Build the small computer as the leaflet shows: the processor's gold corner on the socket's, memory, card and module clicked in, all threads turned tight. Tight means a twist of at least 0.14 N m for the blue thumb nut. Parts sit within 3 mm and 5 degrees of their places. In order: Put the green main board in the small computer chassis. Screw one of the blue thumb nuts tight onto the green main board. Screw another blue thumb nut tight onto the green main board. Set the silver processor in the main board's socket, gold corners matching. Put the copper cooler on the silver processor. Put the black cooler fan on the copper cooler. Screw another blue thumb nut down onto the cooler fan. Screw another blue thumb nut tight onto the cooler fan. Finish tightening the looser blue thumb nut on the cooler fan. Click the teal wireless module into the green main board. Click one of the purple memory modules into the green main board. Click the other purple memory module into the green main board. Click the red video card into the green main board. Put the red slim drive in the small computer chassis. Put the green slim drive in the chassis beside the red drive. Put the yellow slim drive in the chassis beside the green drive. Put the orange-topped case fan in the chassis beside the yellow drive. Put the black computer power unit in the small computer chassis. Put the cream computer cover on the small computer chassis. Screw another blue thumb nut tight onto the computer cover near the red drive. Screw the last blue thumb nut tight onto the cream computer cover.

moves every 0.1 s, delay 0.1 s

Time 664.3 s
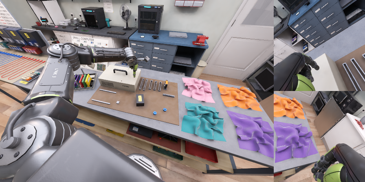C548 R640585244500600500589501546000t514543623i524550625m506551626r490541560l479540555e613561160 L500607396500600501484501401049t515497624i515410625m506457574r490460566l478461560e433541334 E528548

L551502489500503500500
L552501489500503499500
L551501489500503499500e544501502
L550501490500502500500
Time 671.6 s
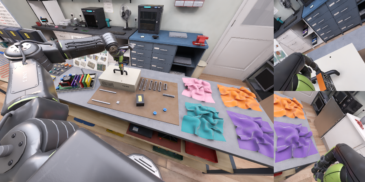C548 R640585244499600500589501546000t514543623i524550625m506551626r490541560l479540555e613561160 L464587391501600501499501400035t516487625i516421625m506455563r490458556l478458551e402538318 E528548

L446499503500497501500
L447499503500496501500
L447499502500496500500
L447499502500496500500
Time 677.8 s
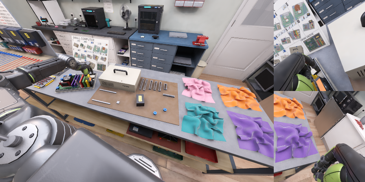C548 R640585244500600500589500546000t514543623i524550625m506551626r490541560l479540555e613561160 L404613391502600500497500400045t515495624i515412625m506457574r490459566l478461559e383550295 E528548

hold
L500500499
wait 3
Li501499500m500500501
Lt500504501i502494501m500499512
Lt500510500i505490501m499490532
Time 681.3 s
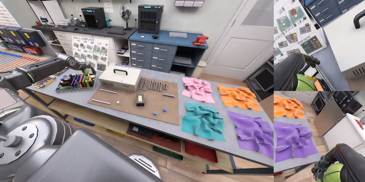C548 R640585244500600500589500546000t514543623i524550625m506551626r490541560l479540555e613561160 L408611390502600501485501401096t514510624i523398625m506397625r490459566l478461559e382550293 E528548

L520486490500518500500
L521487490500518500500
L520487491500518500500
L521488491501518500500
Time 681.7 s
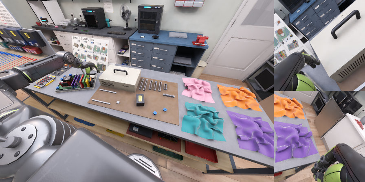C548 R640585244500600500589500546000t514543623i524550625m506551626r490541560l479540555e613561160 L417606386502600500458501409096t515509624i523398625m506398625r490459566l478461559e382550293 E528548

L521489490500518500500
L520490490500518500500
L520491491500518500500
L521492490500518500500
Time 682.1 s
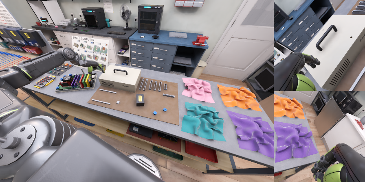C548 R640585244500600500589500546000t514543623i524550625m506551626r490541560l479540555e613561160 L426601382501600501435501424096t515509624i523398625m506398625r490459566l478461559e382550295 E528548

L521493490500518499500
L520495491500518499500
L520496491500518500500
L520497490500518500500
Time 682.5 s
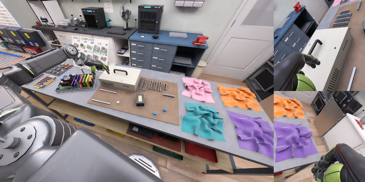C548 R640585244500600500589500546000t514543623i524550625m506551626r490541560l479540555e613561160 L435599378502600500416502445096t515509624i523398625m506398625r490459566l478461559e384549298 E528548

L521498490500518500500
L521499490500518500500
L520499490500518500500
L520499491500518500500
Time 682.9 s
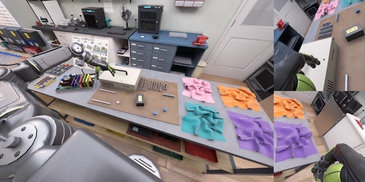C548 R640585244500600500589500546000t514543623i524550625m506551626r490541560l479540555e613561160 L444598374502600500404502471096t515509624i523398625m506398625r490459566l478461559e388548303 E528548

Re500500499 L520499491500518500500e510494514
L520499490500518500500
L520498490500518500500
L520500490500518500500
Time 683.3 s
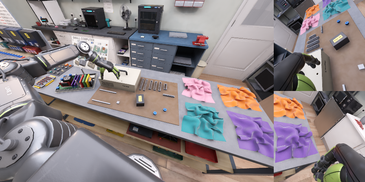C548 R640586244500600500589500546000t514543623i524550625m506551626r490541560l479540555e613561160 L453599370501600500400501498096t515509624i523398625m506398625r490459566l478461559e392546309 E528548

L520499491500517500500
L520499490500518500500
L520499490500518500500
L520499490500518500500
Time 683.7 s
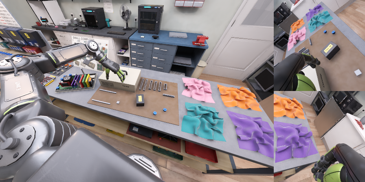C548 R640586244500600500589501546000t514543623i524550625m506551626r490541560l479540555e613561160 L462599366501600500403501526096t515509624i523398625m506398625r490459566l478461559e398546315 E528548

L520500490500518500500
L520501490500518500500e518496514
L520501490500518500500e519496514
L520502490500518500500e521496514
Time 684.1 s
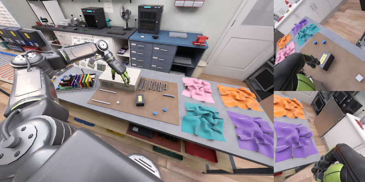C548 R640586244500600500589500546000t514543623i524550625m506551626r490541560l479540555e613561160 L472599362501600500414501552096t515509624i523398625m506398625r490459566l478461559e406545322 E528548

L520504490500518500500
L519504490501518500500
L519505489500518500500
L519508490500518500500
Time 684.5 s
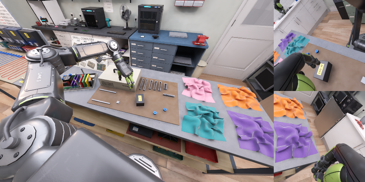C548 R640585244499600500589501546000t514543623i524550625m506551626r490541560l479540555e613561160 L481600358501600500432500573096t515509624i523398625m506398625r490459566l478461559e416544327 E528548

L520509491500518500500
L520510490500518500500
L520511490500518500500
L519512490500518500500
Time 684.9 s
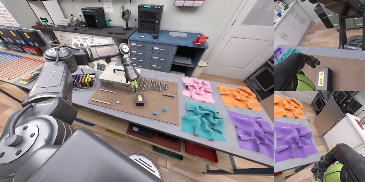C548 R640585244500600500589501546000t514543623i524550625m506551626r490541560l479540555e613561160 L490605353501600500456501590096t515509624i523398625m506398625r490459566l478461559e427546332 E528548

L519512490501518500500e528503508
L519512491501517500500e529502507
L519513490500518500500e531504506
L517515490500517500500
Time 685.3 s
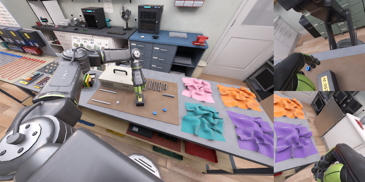C548 R640586244500600500589501546000t514543623i524550625m506551626r490541560l479540555e613561160 L499612350500600500482500598096t515509624i523398625m506398625r490459566l478461559e440548336 E528548

L511518494500511500500
L504519498500505500500
L500513499
hold
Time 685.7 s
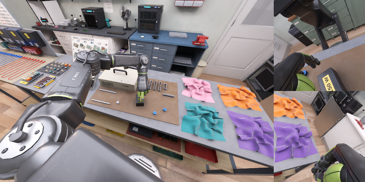C548 R640585244499600500589501546000t514543623i524550625m506551626r490541560l479540555e612561160 L503619347500600500496500600096t515509624i523398625m506398625r490459566l478461559e445552336 E528548

hold
hold
hold
hold
L498499500
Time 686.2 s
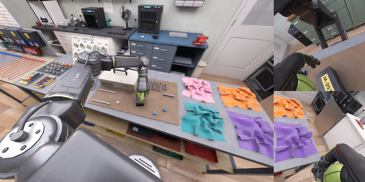C548 R640585244499600500589501546000t514543623i524550625m506551626r490541560l479540555e613561160 L504620347500600500496500600096t515509624i523398625m506398625r490459566l478461559e446552336 E528548

L497499500
hold
hold
hold
L499510499
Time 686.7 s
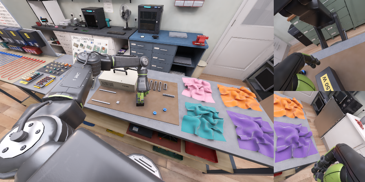C548 R640585244499600500589501546000t514543623i524550625m506551626r490541560l479540555e613561160 L503620347500600500496500600096t515509624i523398625m506398625r490459566l478461559e445552336 E528548

L499521498501499499500
L499520499
L499513500e504504500
L499506499
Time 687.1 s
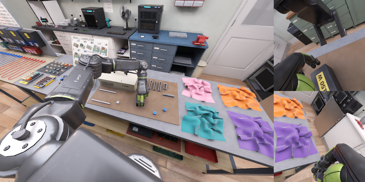C548 R640585244499600500589501546000t514543623i524550625m506551626r490541560l479540555e613561160 L503627347501600501495499600096t515509624i523398625m506398625r490459566l478461559e446555336 E528548

L498501499
hold
hold
L499499500t500494500i500506500m500506500
hold
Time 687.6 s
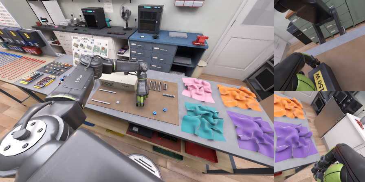C548 R640585244499600500589501546000t514543623i524550625m506551626r490541560l479540555e613561160 L503628347501600501495499600096t515509624i523398625m506398625r490459566l478461559e446556336 E528548

Li500505500m500506500
Lt500495500i500505500m500506500
Lt500494500i500506500m500505500
Lt500494500i500506500m500505500
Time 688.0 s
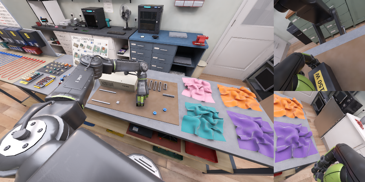C548 R640585244499600500589501546000t514543623i524550625m506551626r490541560l479540555e613561160 L503629347501600501495499600079t515501624i523407625m506407625r490459566l478461559e446556336 E528548

Lt500493501i500503501m500503501
Lt501480501i500509501m500509500r500500498l501499498
Lt502468499i499515501m500515499r500500497
Lt502465497i499517500m500517498l501499497
Li499518500r500500497
Lr500500497l501500498
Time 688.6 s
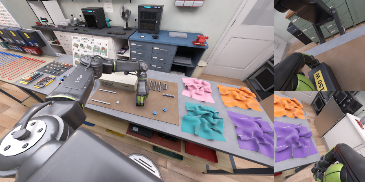C548 R640585244499600500589501546000t514543623i524550625m506551626r490541560l479540555e613561160 L503628347501600501495499600076t515498625i523408625m506407625r490459563l479460556e446556336 E528548

Lm500517498l500500498
Lr500500497l500500498
hold
Lr500499497l500499498
L499495499
L499491499
